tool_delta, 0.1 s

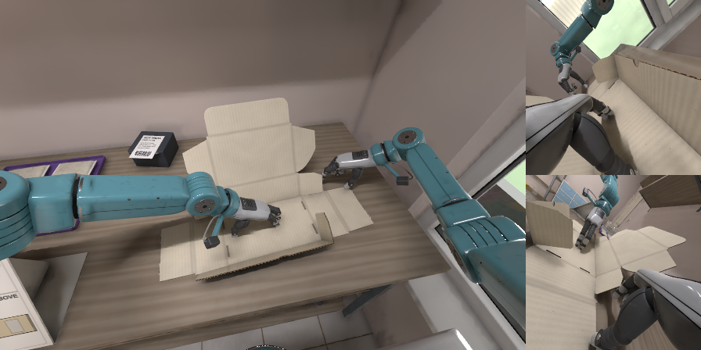R 223 523 448, -25 97 5, -95 -26 20, 46, tips 15 3 125, 13 85 126, 6 44 74. L -18 541 297, 1 100 7, -96 3 -29, 96, tips 16 13 122, 21 -106 124, 5 -106 125. Base. Head -11 48. Camera 556, 0 74 67, 100 0 0

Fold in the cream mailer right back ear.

R535504488499498509502t500500500i502506499m500500500 L506502512499501502493t499494501i500500500m503499501 B500500500 E500500
